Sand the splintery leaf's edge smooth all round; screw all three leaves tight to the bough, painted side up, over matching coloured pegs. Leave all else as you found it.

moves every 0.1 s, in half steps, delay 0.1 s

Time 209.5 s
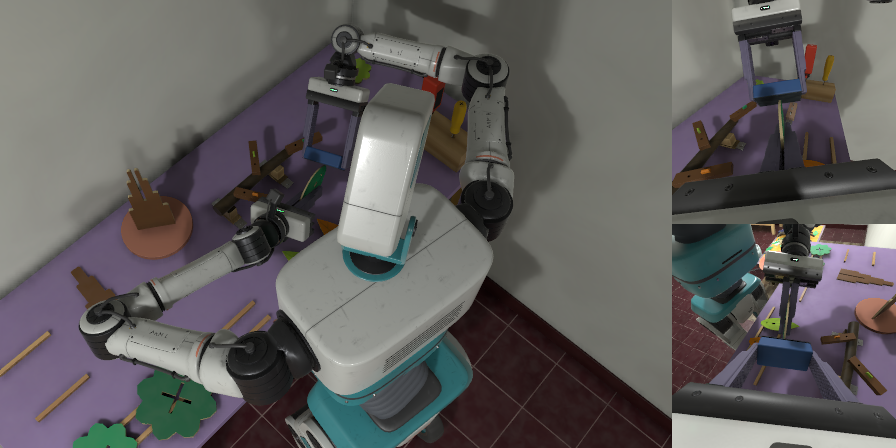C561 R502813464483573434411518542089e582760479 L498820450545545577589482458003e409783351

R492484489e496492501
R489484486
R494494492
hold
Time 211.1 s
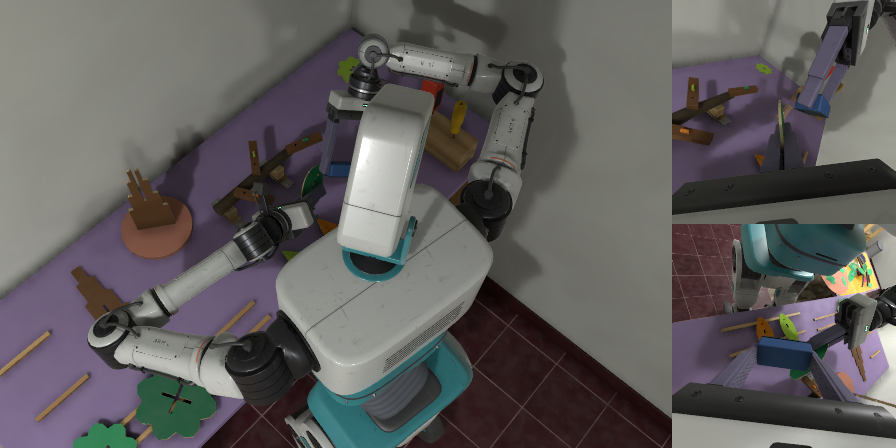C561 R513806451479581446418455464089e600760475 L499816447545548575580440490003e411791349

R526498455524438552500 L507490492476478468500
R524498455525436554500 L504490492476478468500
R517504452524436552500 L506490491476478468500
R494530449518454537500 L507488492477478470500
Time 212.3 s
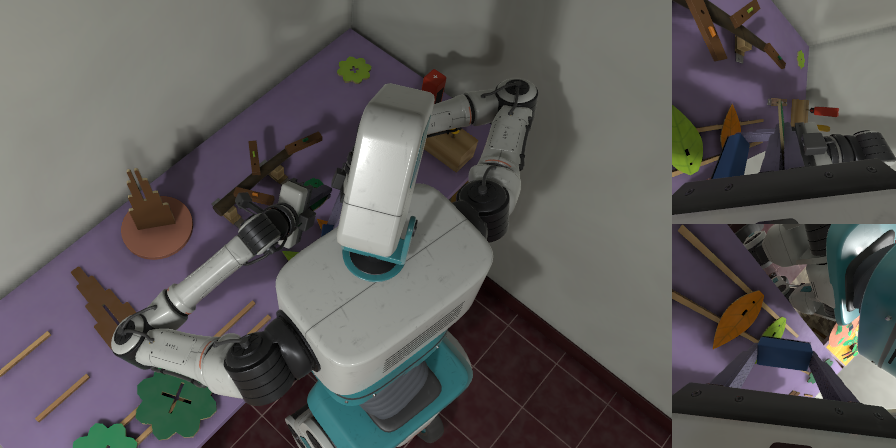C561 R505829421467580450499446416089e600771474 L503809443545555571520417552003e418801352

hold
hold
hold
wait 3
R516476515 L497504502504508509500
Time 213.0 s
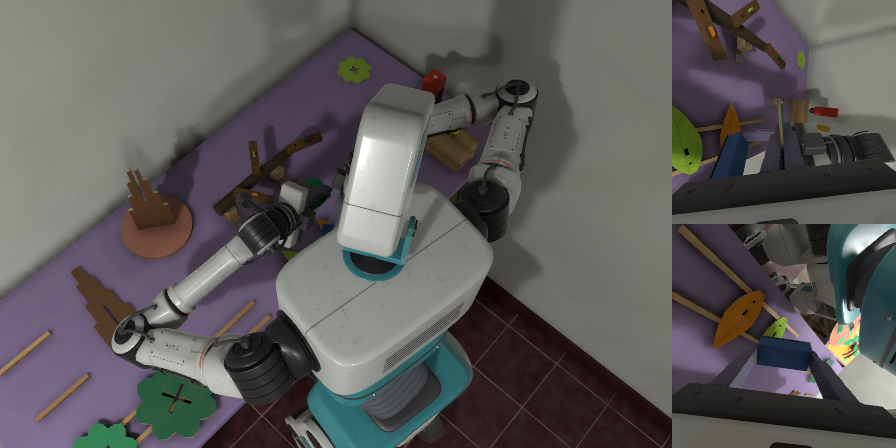C561 R505829421467580450499446416089e600771474 L503809443544555571520417552003e418801353

R534448532 L495508504507516520500
R549426546 L495512504509522528500
R557416552499502498500 L494514505512526533500
R550422553498510494500 L494514505514528535500
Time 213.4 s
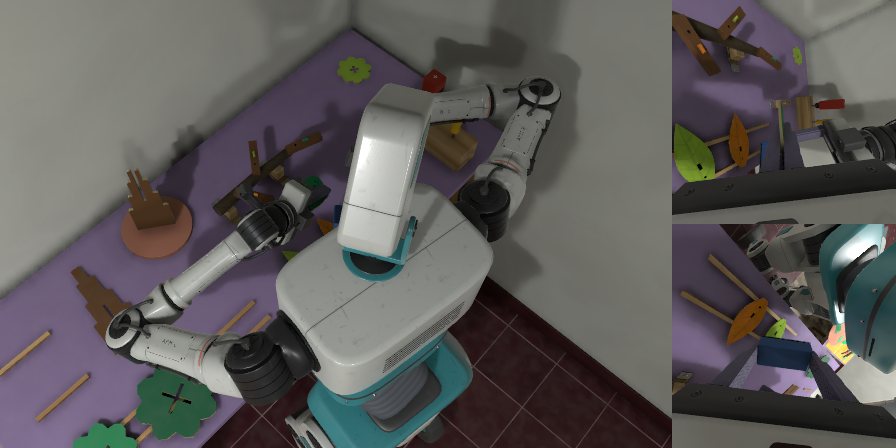C561 R513817429466580450498447415089e609766471 L502811444544558568540419543003e416797354

R532436549496520485500 L494514505511530534500
R501464544493544470500 L494516505511530534500
R476488541492566456500 L494514505512530533500
R465500534491572452500 L494514505511530532500
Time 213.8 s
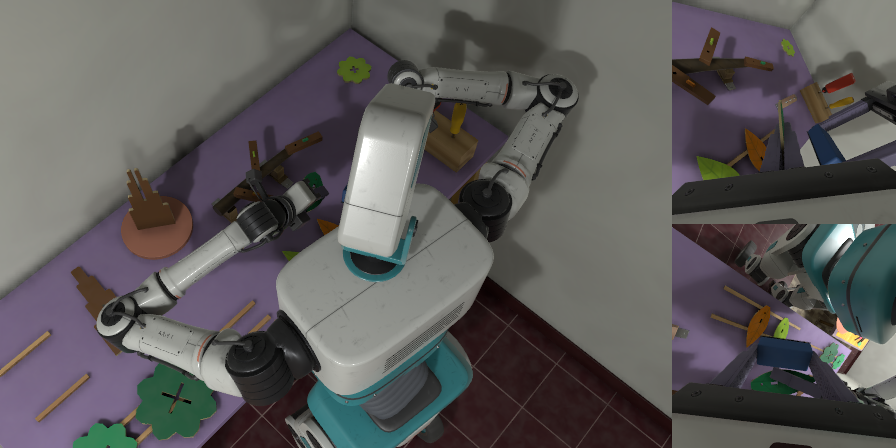C561 R517806440468584456468446422089e614761468 L501814445543564564568431523003e414790357

R463502530491570454500e436480531 L494514505511532532500e494482509
R464502532491572454500e432474529 L494514505511532532500e494472512
R464502532491576452500 L494514505511532532500
R464502532493578450500 L492512506513534530500
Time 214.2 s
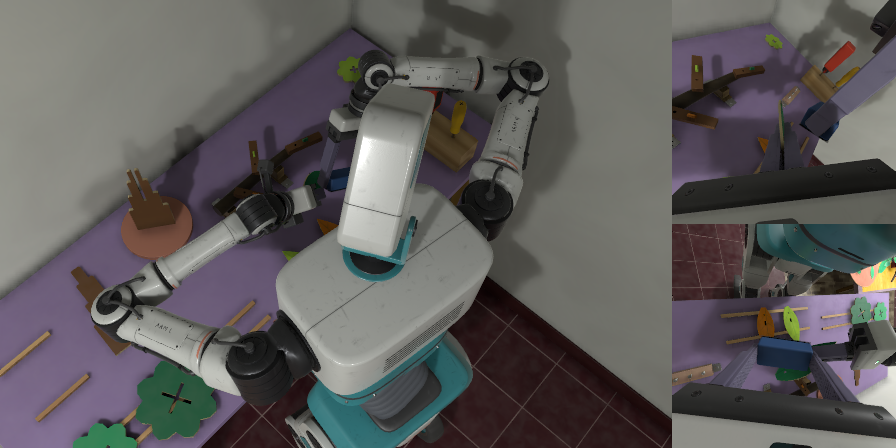C561 R509806447478591464416464459089e600757475 L499817446542568560586449498003e412784359

R466500531493578450500 L494512505512534529500
R464500529491578452500 L494514505512534529500
R465500526490574453500 L495514504512534529500
R471498522493560460500 L494510505508528524500
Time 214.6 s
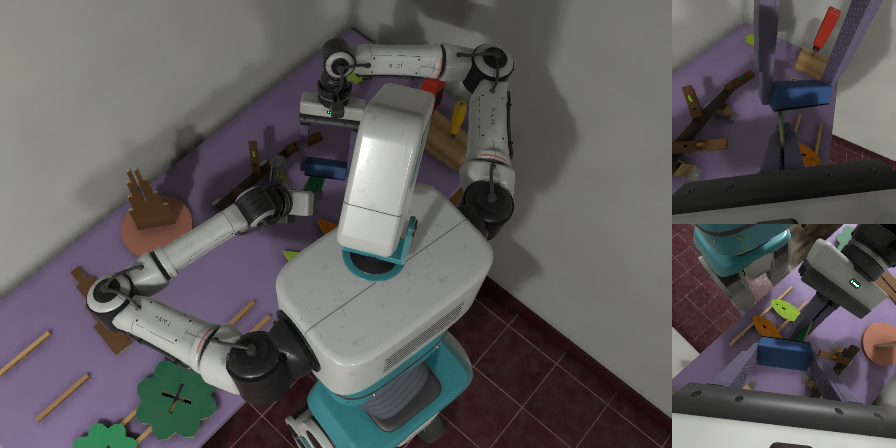C561 R501806454494594466401500517089e582752479 L498821447541573555591471471003e412778362

R479500516497544472500 L497508502506520518500
R490500507499524486500 L498504501504512509500
hold
hold
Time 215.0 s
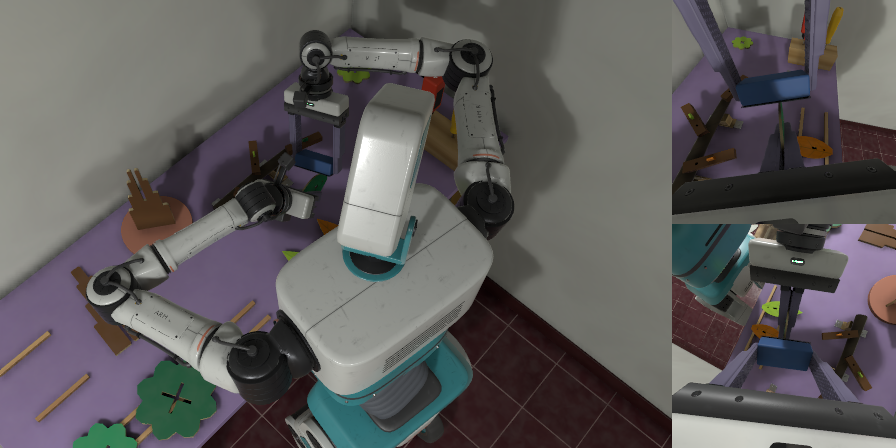C561 R498806457502593464412518543089e571750479 L497822448540575553589482458003e412775364

hold
R502518499
R505532496
R500524487
R492504479
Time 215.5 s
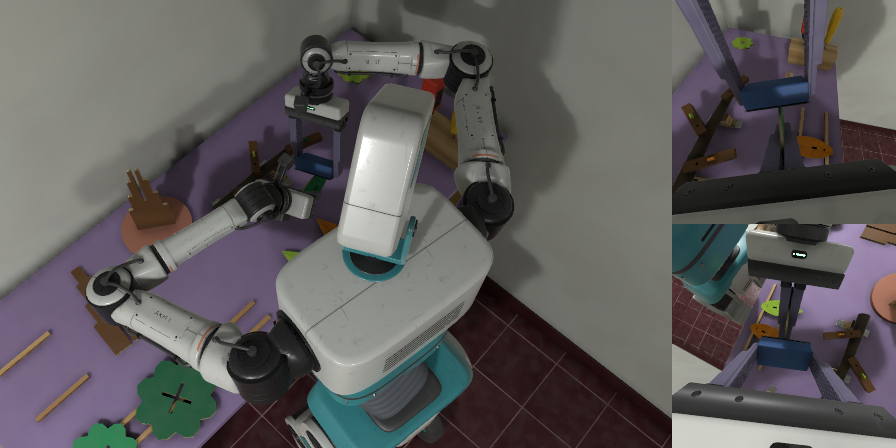C561 R498809456502593464411518543089e572751479 L497822448540575553589482458003e412775364

R483488470
R482484469e483486498
R497500492497500502500e504494499
R513518518495500504500 L502494506504498499500
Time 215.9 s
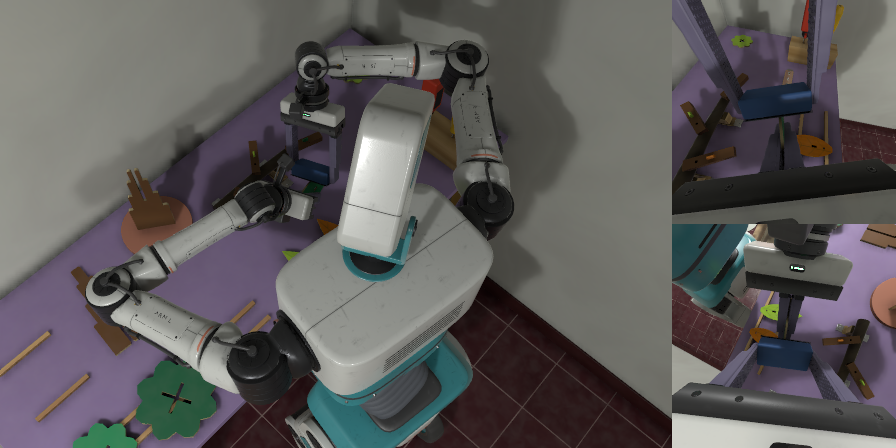C561 R496808452502594465412518543089e569750479 L497823447540575552589482458003e412775364

R523528530
R520526527
R505510504 L498494501502500499500
R491494482 L498494501
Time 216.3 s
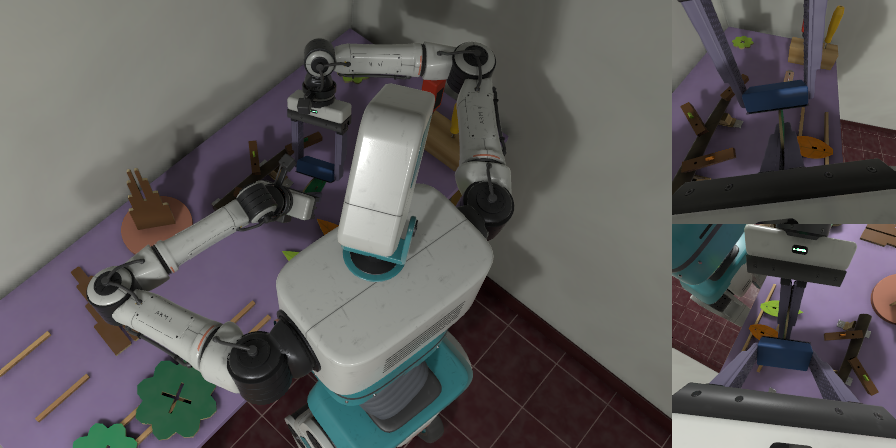C561 R499812457500593462411517543089e574752479 L497823448540575553589482458003e412775364

R489490478
hold
hold
hold
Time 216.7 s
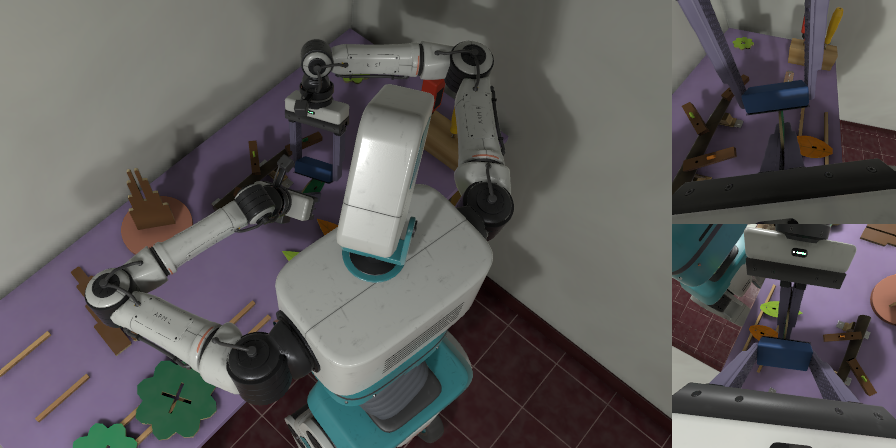C561 R498810455501593464411517543089e572751479 L497822447540574553589482458003e412775363

R490490480496500501500 L501498504502500499500
R485484474 L501498504503500498500
R498500494496500501500 L501498504503500498500
R513518518494500502500 L501498504504498499500
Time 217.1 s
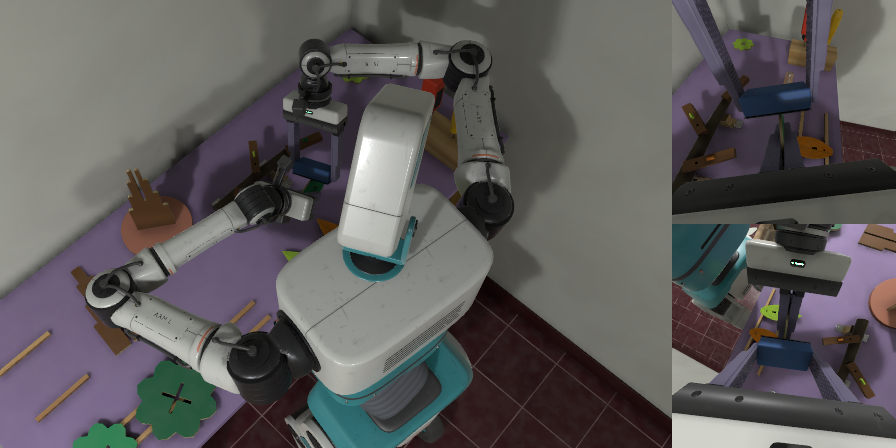C561 R496808453501593463411518543089e571750479 L497822447541574554589482458003e411776363

R523530530
R520528527 L501496502502500499500
R505510504500500500500 L500496500503500498500
R491492482498500501500
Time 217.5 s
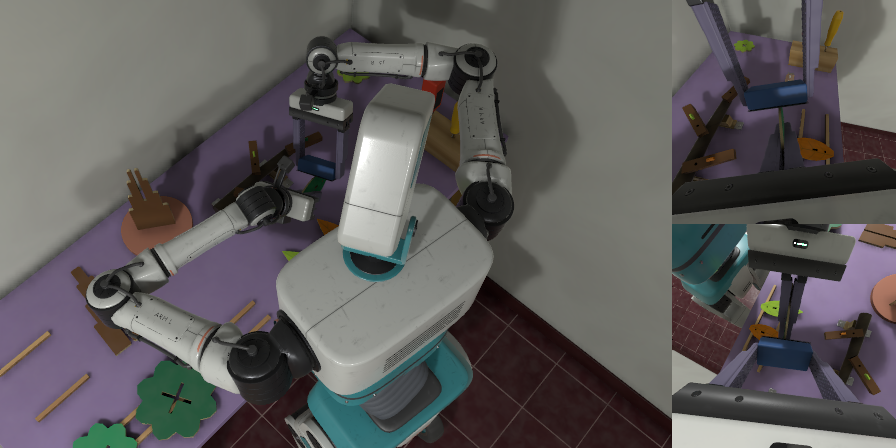C561 R499812458499592460411518543089e575753479 L497822448540573555589482458003e412776363

R482480469
R482478469
R494496489 L501498504
R510514510
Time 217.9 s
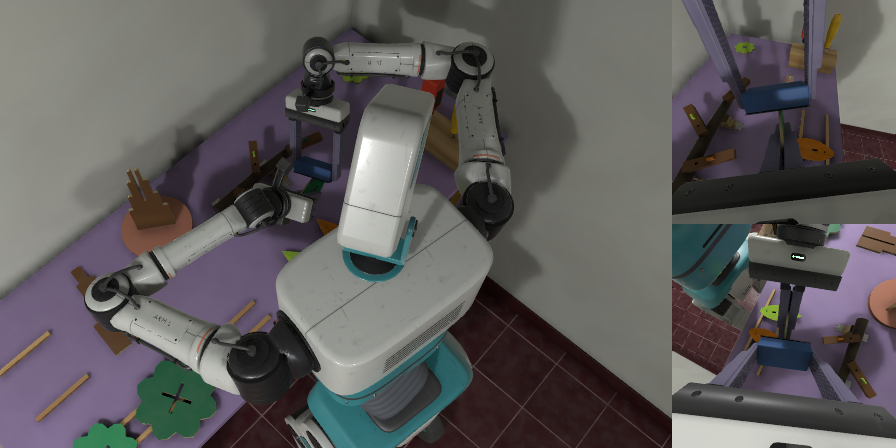C561 R497809454499592460411518543089e572751479 L497822448541572556589482458003e411777362

R512518513
hold
hold
hold
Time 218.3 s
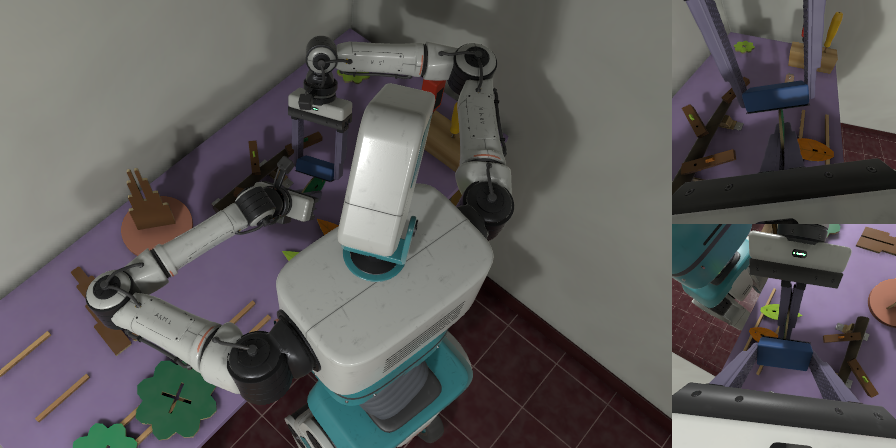C561 R498810456498591459411517543089e574752479 L497822448541573555589482458003e411777363

R502482509
R503462518501496502500 L500496500503498498500
R509470506505480514500 L501500494496490491500
R519492488506462525500 L504496495492482483500
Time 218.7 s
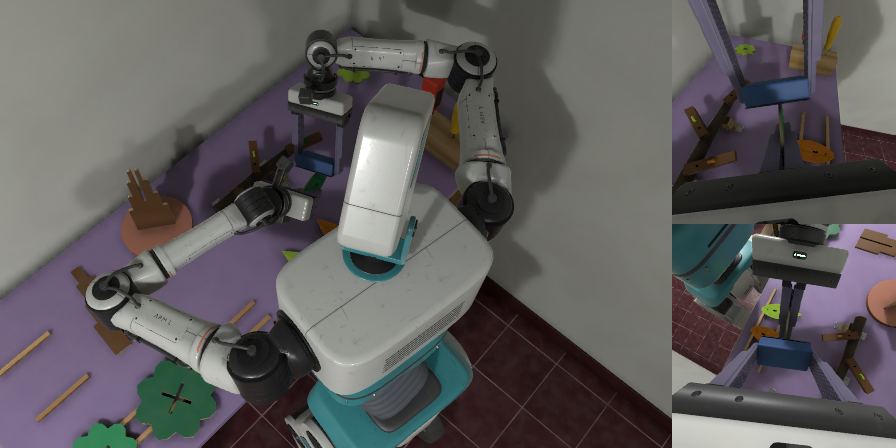C561 R498806458498591460411517542089e574751479 L497821448541571557589482458003e411777362

R528500477509444538500 L505490494490474477500
R533502470510430547500 L507488492487468472500
R534502469512424549500 L508488494486468471500
R534500469510424550500 L508488494487468470500
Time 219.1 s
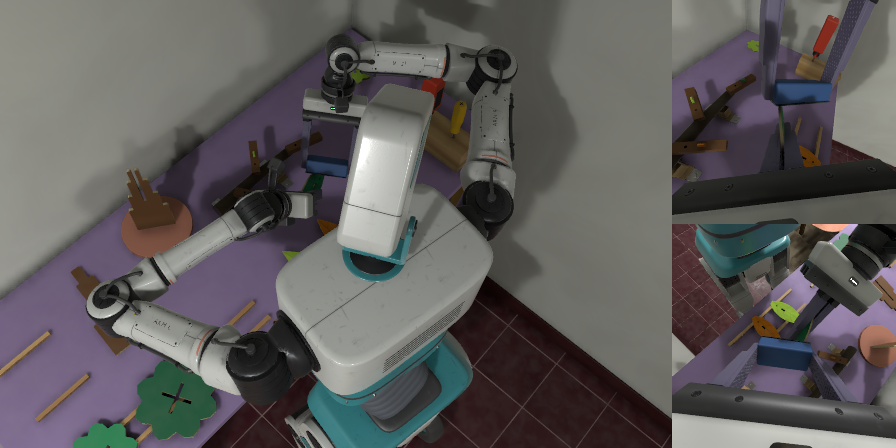C561 R504806453488592464401488502089e586754478 L498819447542569559591464478003e411781360

R536500468511424552500e579520478 L506488495487468470500
R536500465511424552500e575514474 L508486494486468468500
R535500466512426549500 L507486492486470468500
R532500466509430546500 L505486494486470468500
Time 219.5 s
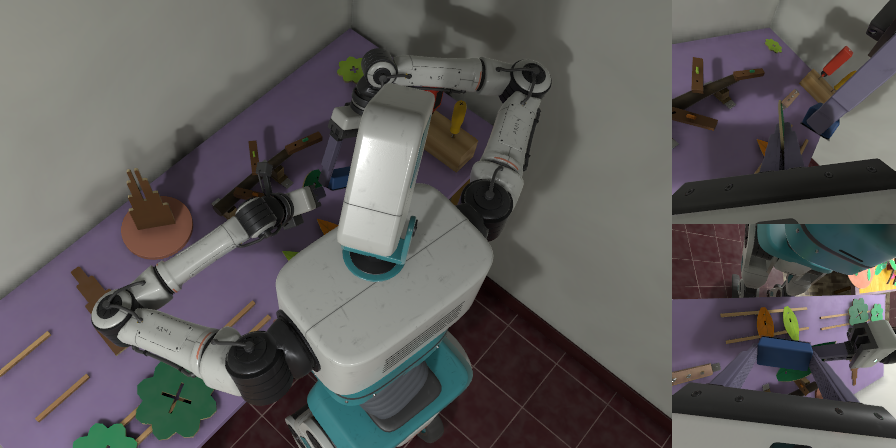C561 R512806446474588461428455447089e603758474 L500816446543565563581442505003e413787358

R529502466510428547500 L506488495488470467500
R527510462512428546500 L508488494488470467500
R502532456508450534500 L506486495486470468500
R473558450503474518500 L506486495486472468500
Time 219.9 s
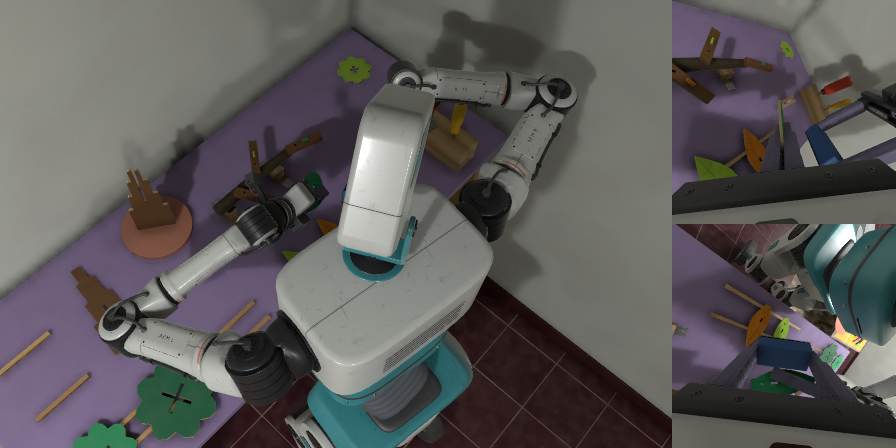C561 R519807438467581452485445417089e615762467 L501813444544561566560426528003e414794355

R451580444502490506500 L505488494486472465500
R442586443501498502500 L505486494486474465500
R450572453e442530523 L505488496490478473500
R464550469 L503492498493484480500
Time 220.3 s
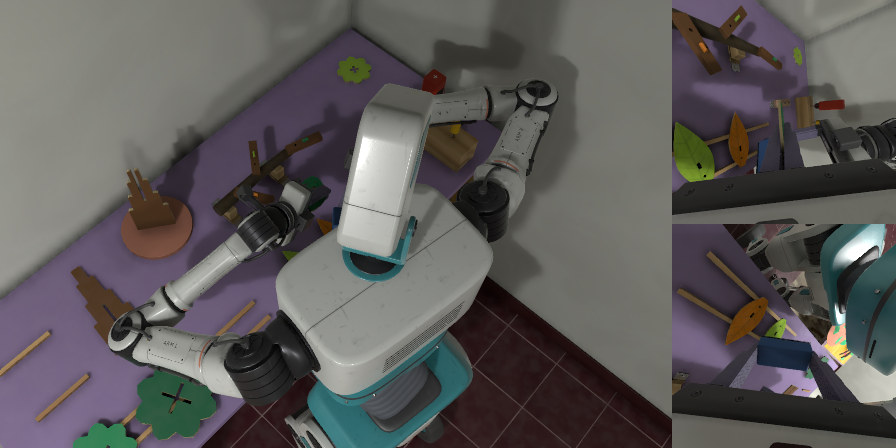C561 R509823426467579449500446416089e606769472 L502810443544557569531418547003e417800353

R482526486 L503496498496492488500
R494508495
hold
hold
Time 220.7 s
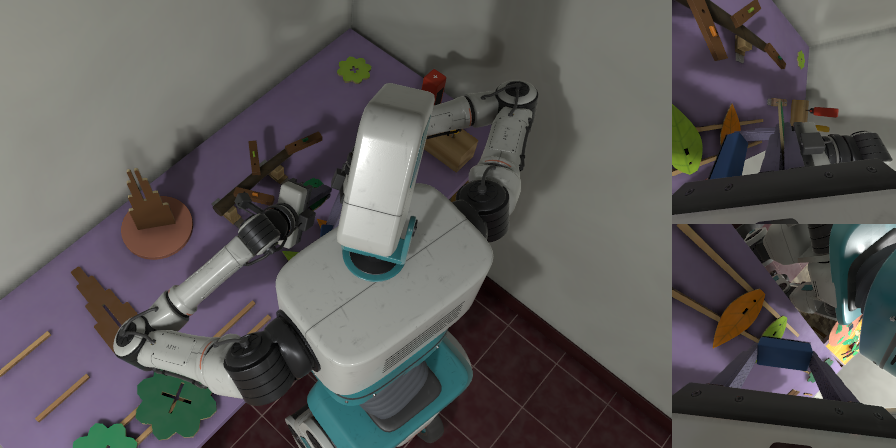C561 R504830421466579450500446416089e600772474 L503809443545555571519417552003e419802352

R499488536500512490500 L478500484
R497476572502524479500 L456500465
R499470598504532472500 L444500455
R503470615506538468500 L447500460
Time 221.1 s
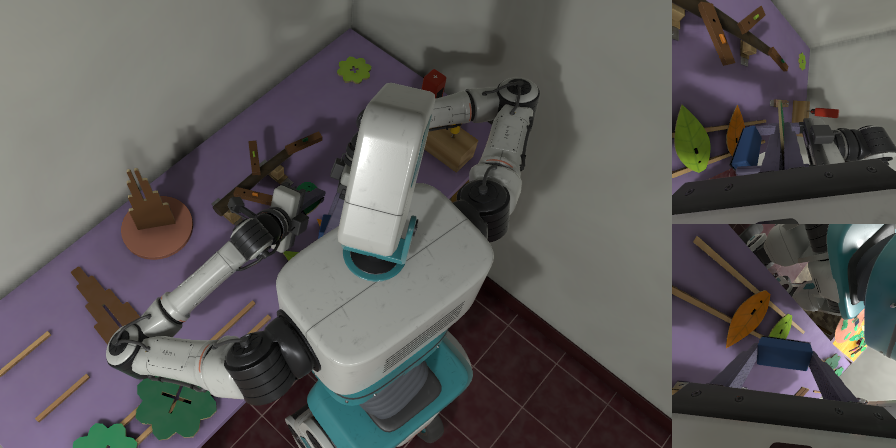C561 R504827429468582453488447416089e600770474 L498809439544555571520417552003e416801345

R511474624507542470500 L496500495
R517480627508542471500 L548500537
R521486629508544471500 L559502548
R525490626510546473500e489472506 L545500536
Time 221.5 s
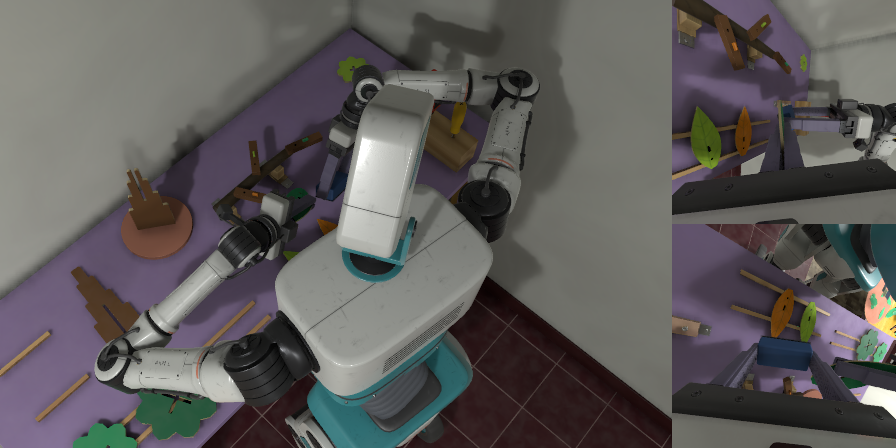C561 R506821456475591466451458423089e598764475 L497809438545555571520417552003e415800343

R529496626512546473500 L523498518
R535500626514546475500
R538508624514548479500
R541512624516548481500
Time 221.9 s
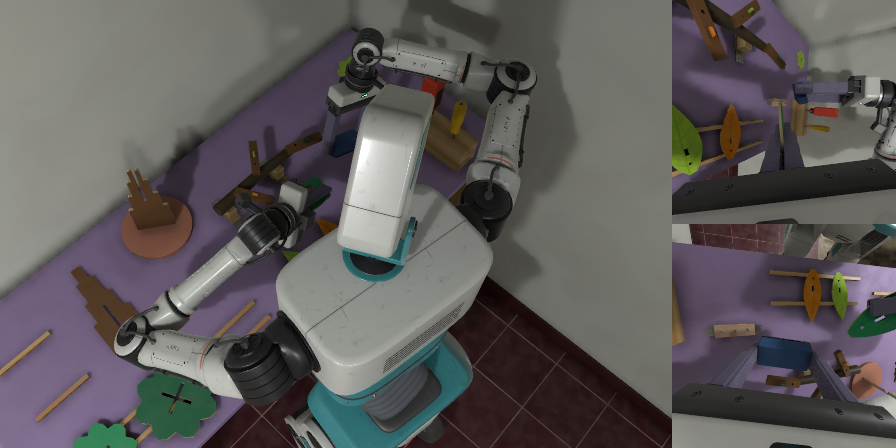C561 R513820484485597480421476444089e595760476 L503809443544555571520417552003e419803352

R545516624517548482500
R548520621518548484500
R551526619519548486500
R555532614519548486500
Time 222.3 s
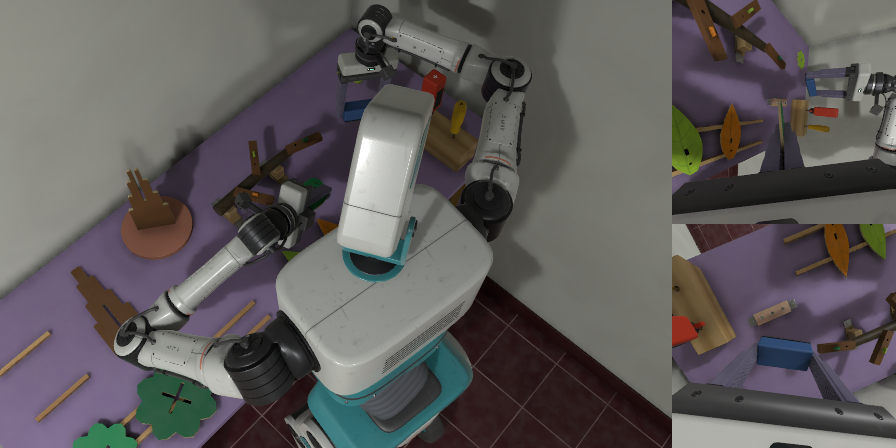C561 R523823511493600495403492476089e592759477 L503809443545555571520417552003e419803352

R562540609522548489500
R565548604523548490500
R572556593524548492500e502510499
R574562582525546494500
